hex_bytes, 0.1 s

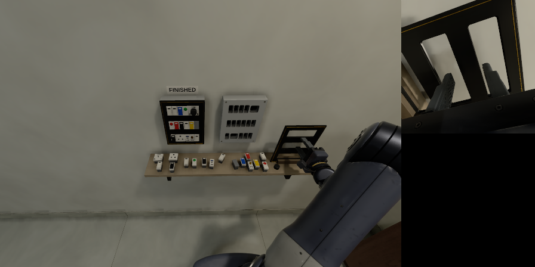R 464 502 523, -1 1 100, 1 -100 1, 46. Base. Camera 1459, 0 64 77, 100 0 0

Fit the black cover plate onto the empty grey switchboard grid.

7EA7FF83F7E581C80093D800800800
